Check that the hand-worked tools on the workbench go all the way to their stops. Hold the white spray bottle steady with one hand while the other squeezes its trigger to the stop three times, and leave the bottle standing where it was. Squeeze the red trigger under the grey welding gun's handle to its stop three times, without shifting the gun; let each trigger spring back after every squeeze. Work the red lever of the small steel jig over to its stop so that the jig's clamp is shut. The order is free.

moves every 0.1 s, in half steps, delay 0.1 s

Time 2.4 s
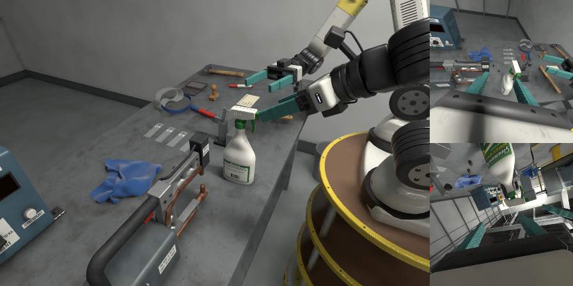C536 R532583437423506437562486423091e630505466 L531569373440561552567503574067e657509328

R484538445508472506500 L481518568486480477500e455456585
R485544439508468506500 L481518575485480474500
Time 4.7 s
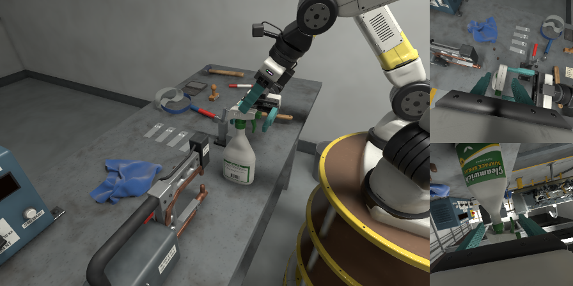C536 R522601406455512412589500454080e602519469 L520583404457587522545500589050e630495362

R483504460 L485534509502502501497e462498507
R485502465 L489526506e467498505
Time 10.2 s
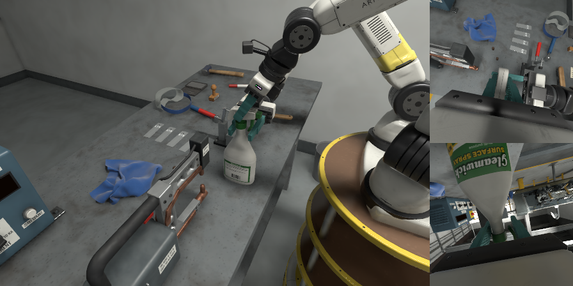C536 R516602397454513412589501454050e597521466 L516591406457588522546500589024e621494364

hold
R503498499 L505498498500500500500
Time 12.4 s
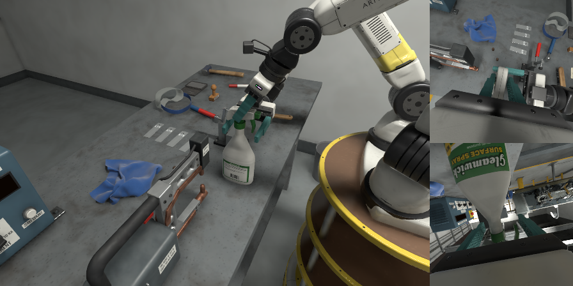C536 R516602397454512412589501454087e597522466 L516591406456587522546500589042e621494364

hold
hold
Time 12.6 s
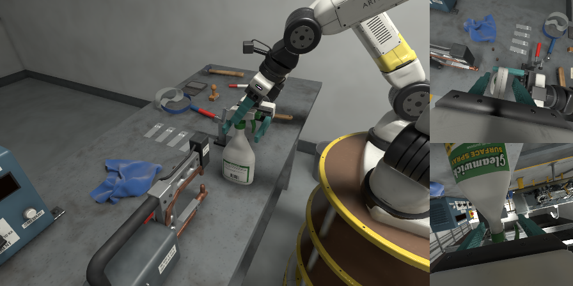C536 R516602397454512412589501454087e597522466 L516591406457587522546500589059e621494364

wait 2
R515496522 L512480492
R527492549 L521460487e542504525
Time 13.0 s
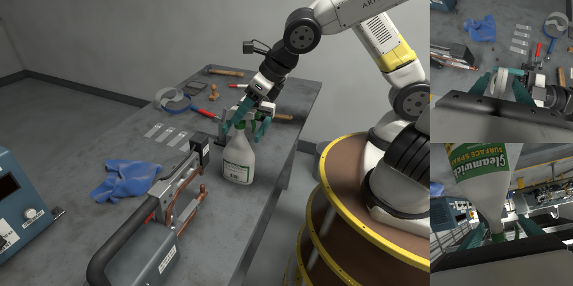C536 R516602397454512412589501454087e597522466 L516591406457587522546500589059e621494364

R537486571504498502500 L531442483500500500500
R536488579512492503495 L532434477504498500500
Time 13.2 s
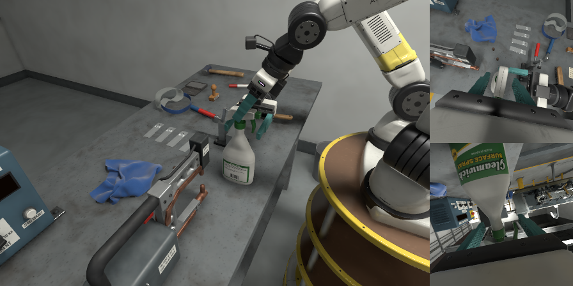C536 R518601402454512412589501454087e599520468 L518587404457587523546500589059e626495366

R520490559519486506500 L516454472515492500500
R499494537527484507491 L495482465524488500503
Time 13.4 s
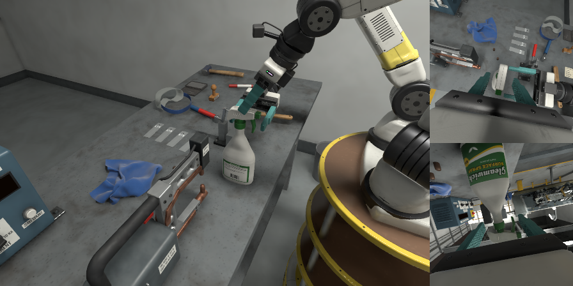C536 R522600411456515411590503456087e604518470 L521580402456587524546499589059e634496368

R490494524531482509500 L484500462526486500500
R489494519531482509488 L481506463526486500500
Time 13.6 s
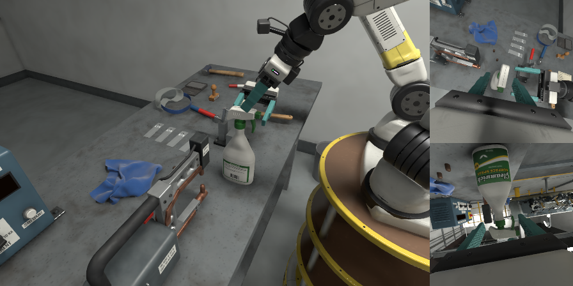C536 R523600416461523411592510462086e606517469 L521577399455584529541491591059e635496366

R489494519531482509500 L479508467528486501500
R489496521530482511496 L479508467527486503500
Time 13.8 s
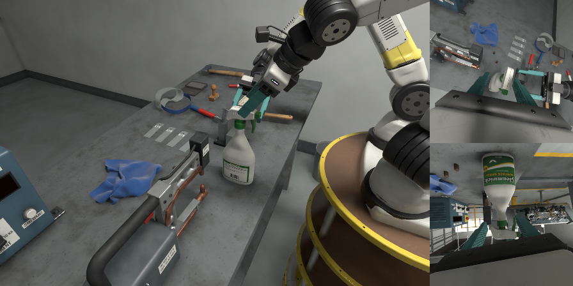C536 R521599418466532412594517470074e606515467 L518578395453581535537482591062e634496363

R489496519528482510500 L482506466527486503500
R490494522529482508496 L482506466528486501500
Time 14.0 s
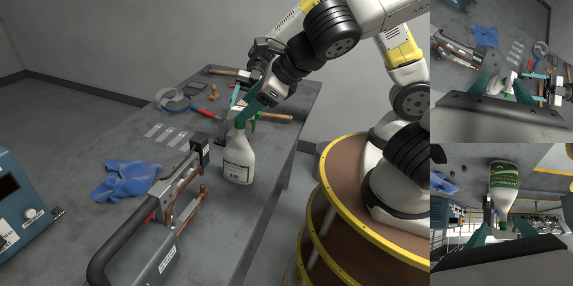C536 R520599421471541414595524480070e606515465 L516579391451577541532472591062e632495359

R490494522531482509500 L481506468528488501500
R489496521531482509497 L479506467525488502500
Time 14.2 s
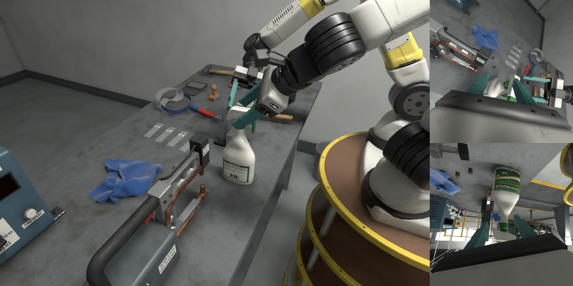C536 R519598423476550417595529489066e606514463 L513580387448572546527462589062e630495356

R488496523531482509500 L480506465525486502500
R489496526528482510496 L480508465528486501503
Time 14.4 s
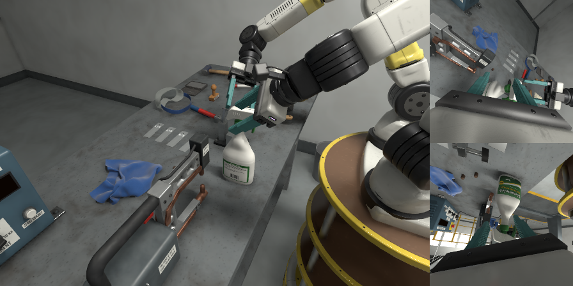C536 R517598426479559422595533499063e605513461 L511581384445567551523454586062e627495354

R489498526528482510500 L478508464528486501500
R487498525531482509500 L477508462527486503500
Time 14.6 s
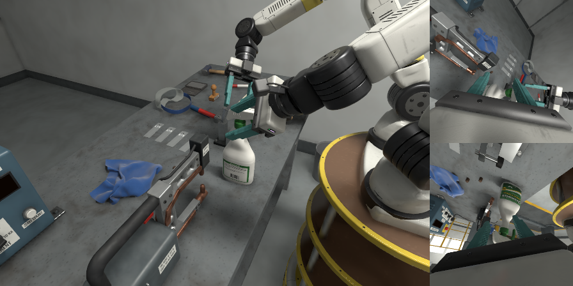C536 R515598429482566427593536510060e605513460 L508582380442561555519445581062e623495352

R486500527531482509500 L478508460527486503500
R486500527529482508495 L478510460528486501500
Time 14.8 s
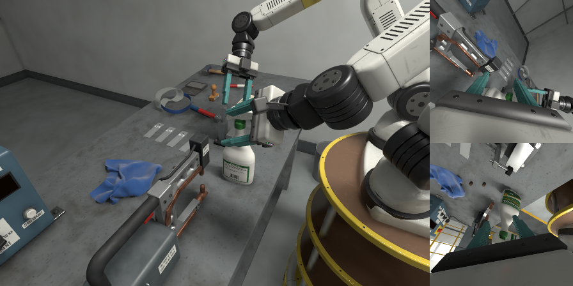C536 R514598432485574434590537521059e604513458 L506583376439554557515437576065e618495350

R485502529528482510500 L478512460528486501500
R485504530530482511500 L477512457527486503500
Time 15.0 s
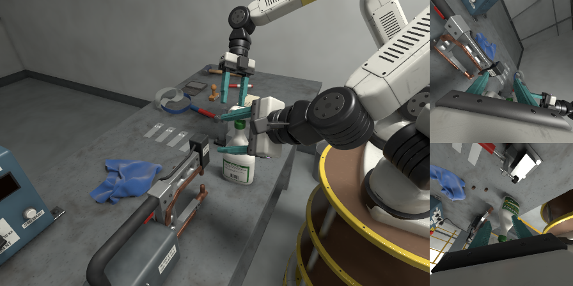C536 R512598435487580442587537531055e602513456 L503584371436548560512429570065e613495348

R485504530531484509500 L476514455525486502500
R484504532531484509496 L474516454525486502500
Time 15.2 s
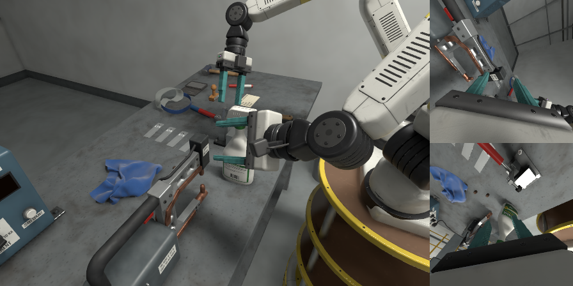C536 R510598438487586450583537541054e601514454 L500585367432541561509422562065e607496345

R483508534530482511500 L472516453527486503500
R481510533530482511500 L473518451528484501500
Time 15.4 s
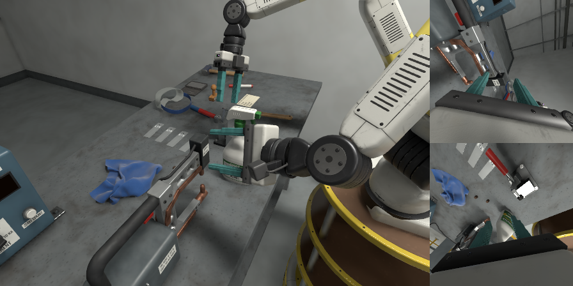C536 R508599442487591460579534551051e600514452 L497587362429535561506417555065e600498342

R480512535531482509500 L472522449528486501500
R480514537531482509500 L471524446527486503500
